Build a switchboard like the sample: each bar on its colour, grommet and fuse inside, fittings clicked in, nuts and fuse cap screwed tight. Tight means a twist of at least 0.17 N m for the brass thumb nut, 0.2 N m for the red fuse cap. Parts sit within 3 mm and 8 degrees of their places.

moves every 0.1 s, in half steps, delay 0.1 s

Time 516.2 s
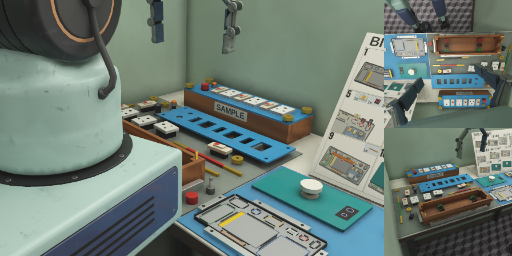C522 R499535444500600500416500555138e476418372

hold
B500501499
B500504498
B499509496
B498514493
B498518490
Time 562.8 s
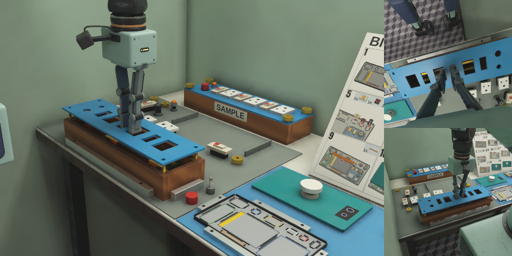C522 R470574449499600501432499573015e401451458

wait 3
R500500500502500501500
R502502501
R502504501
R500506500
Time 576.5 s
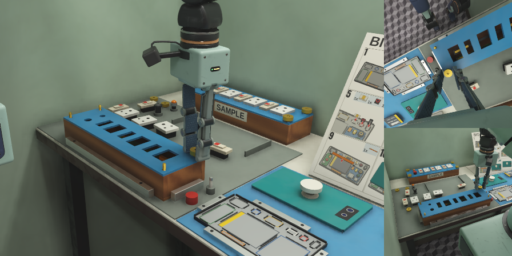C522 R502576428500600500438500579030e436458459

R500498500500386500500
R500500500500384500500
R500500500500386500500
R500500500500384500500
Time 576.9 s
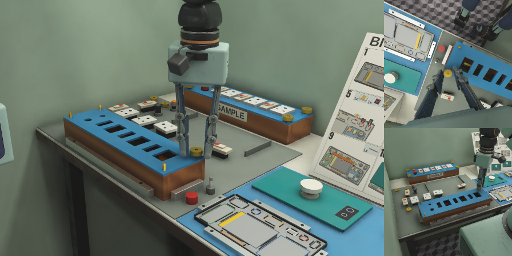C522 R502576428500600500400500505030e439451453

R500498500500386500500
R500500500500386500500
R502500501500384500500
R502500501500384500500
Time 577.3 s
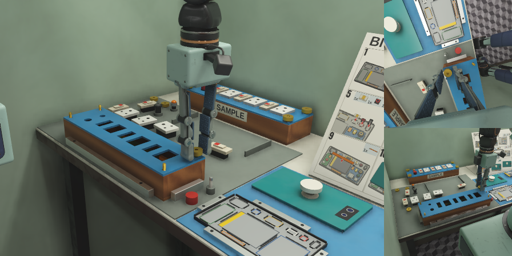C522 R502576428500600500431500427030e442444445

R500498500500386500500
R498498499500386500500
R500500500500388500500
R500500500500386500500
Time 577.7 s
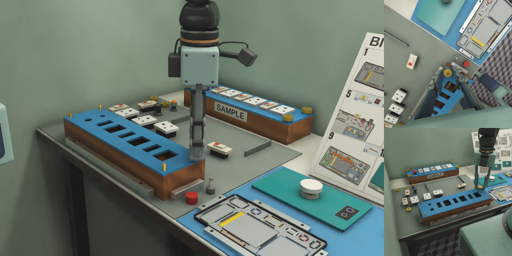C522 R502576428500600499511499401030e446439437

R500500500502386501500
R500500500502386501500e514486466
R502500501500386500500e508492479
R499500502500388500500e501498496
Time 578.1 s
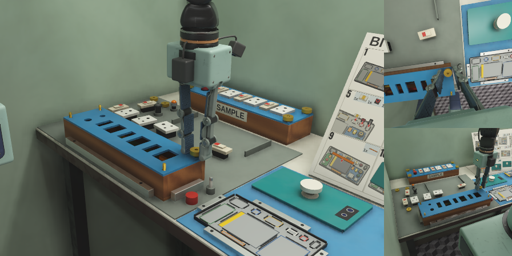C522 R502576428501600500583499444030e449435429

R500500500500384500500e500498500
R498500499500384500500e502498497
R500500500500392500485e502498497
R500500500500434500500
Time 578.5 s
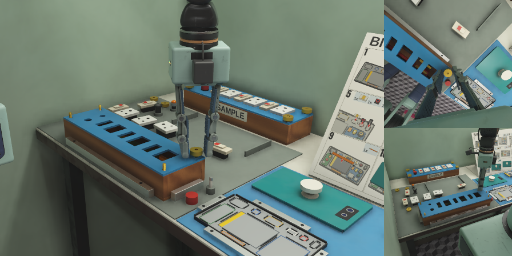C522 R502576428501600500597499526030e450435428

R500500500500476500500
hold
hold
hold
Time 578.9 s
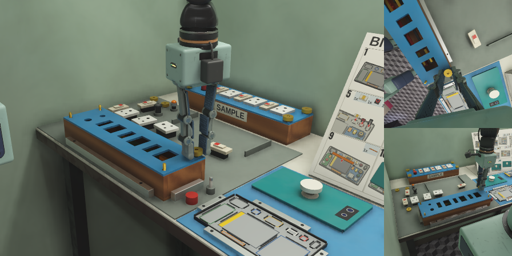C522 R502576428501600500585499553023e450435427

hold
hold
R500500500500548500500
R500500500500596500500
R500500500500612500500
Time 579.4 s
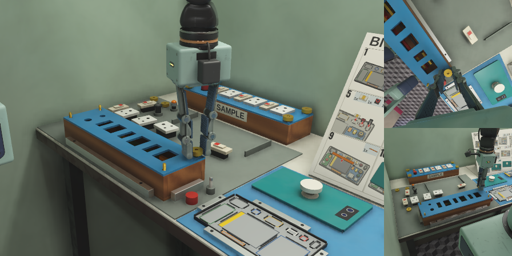C522 R502576428501600500595499531023e449435428

R500500500500614500500
R500500500500614500500
R500500500500616500500
R500500500500614500500
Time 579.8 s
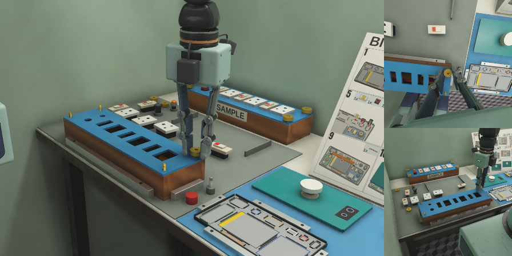C522 R502576428501600500585499448023e446439437

R500500500500612500500
R500500500500614500500
R500500500500614500500e479536544
R500500500499614502500
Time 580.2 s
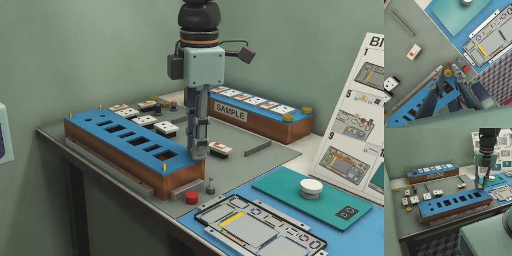C522 R502576428501600500517500401023e442444445

R500500500499616502500
R500500500498614499500
R500500500498612499500
R500500500500614500500
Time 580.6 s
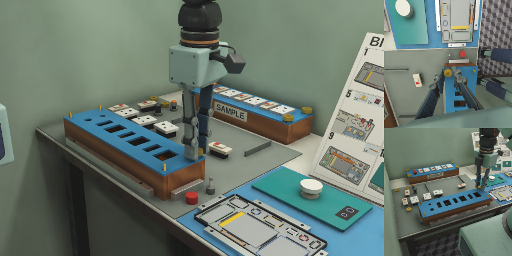C522 R502576428501600500437500423023e438452454

R500500500500616500500
R500500500500616500500
R500500500499614502500e490538527
R500500500500616500500
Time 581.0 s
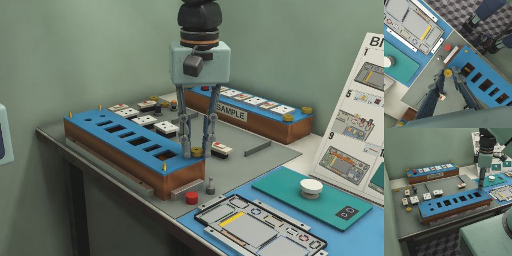C522 R502576428501600500400501498023e435458459

R500500500500616500500
R500500500500616500500
R501500498500614500500e496532516
R501500498500614500500
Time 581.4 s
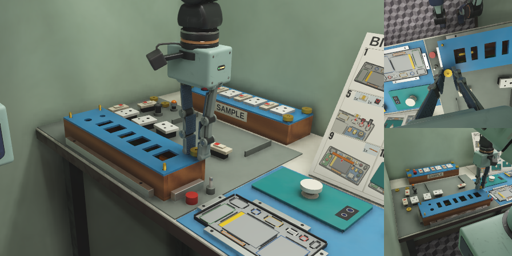C522 R502576428500600500434500575023e433465464

R501500498500614500500
R501500498500616500500e492528514
R501500498500606500500
R501498498500566500500
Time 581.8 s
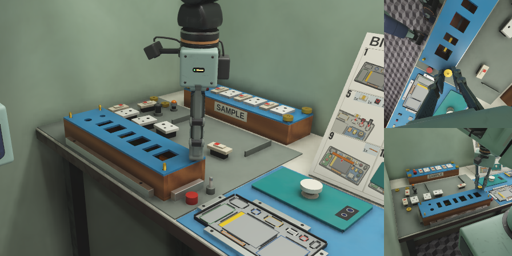C522 R502576428500600500512500599023e432471467

R501498498500526500500
hold
hold
R501498498500500500510
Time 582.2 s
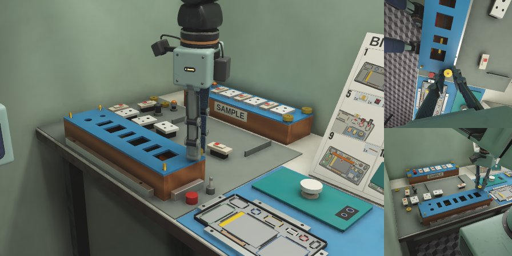C522 R502576428500600500532500595023e431473468

R501498498500500500507
R500498500
hold
R499502502500492500500
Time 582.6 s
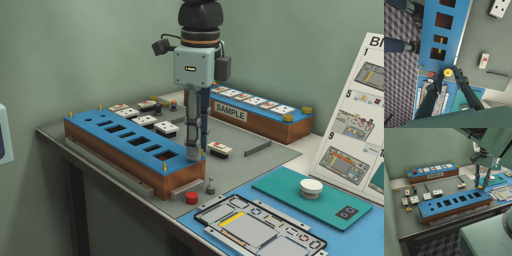C522 R502576428500600500532500595030e432473468

R500502500500452500500
R500500500500408500500e505486493
R500500500500388500500
R500500500500386500500
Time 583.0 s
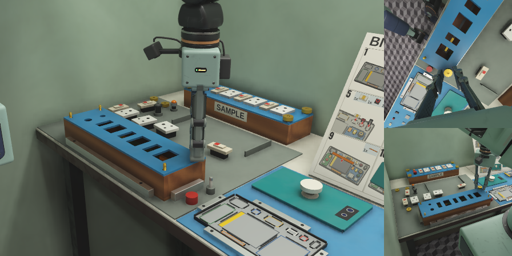C522 R502576428500600500487500599030e432471467

R500500500500386500500
R500498500500386500500e504476488
R500500500500386500500
R499500502500384500500
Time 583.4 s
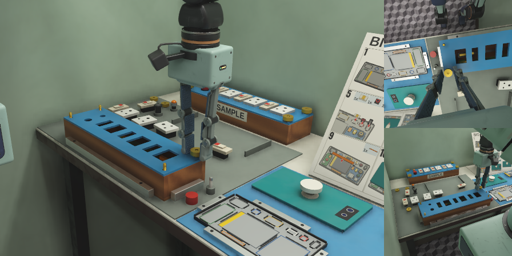C522 R502576428500600500416500555030e434465464

R500500500500386500500
R500500500500384500500e507472480
R500500500500384500500
R500498500500384500500
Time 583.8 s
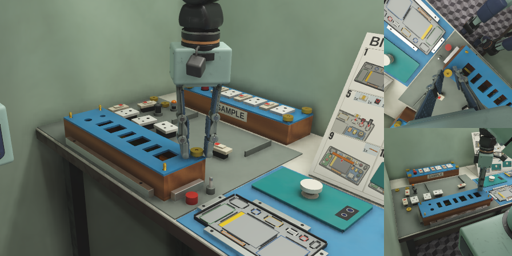C522 R502576428500600500404500472030e436459460

R500498500500386500500
R500500500500384500500
R500500500500386500500e511470474
R500500500501386498500
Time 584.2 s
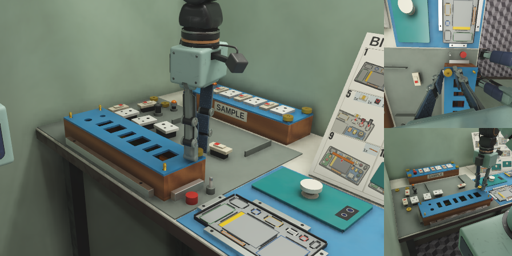C522 R502576428500600499458499409030e438451453

R499500502500384500500
R500500500500384500500
R500498500500384500500
R500498500500386500500
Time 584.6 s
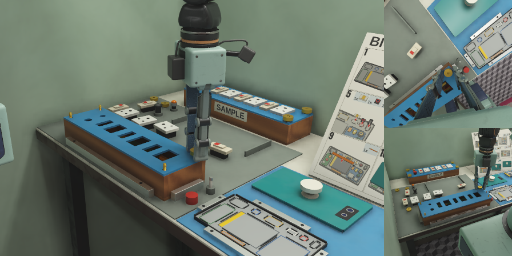C522 R502576428501600500542499409030e441445446

R500500500500386500500
R500500500500386500500
R500500500502384501500
R500500500500386500500
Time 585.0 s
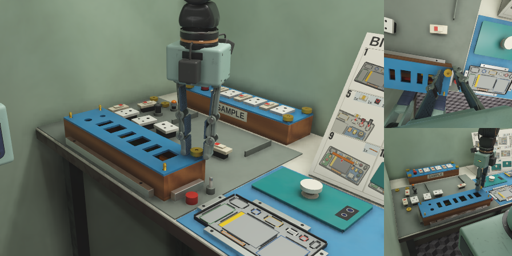C522 R502576428501600500596499473030e445439437

R500500500500388500500
R499498502500394500485
R500498500500432500500
hold
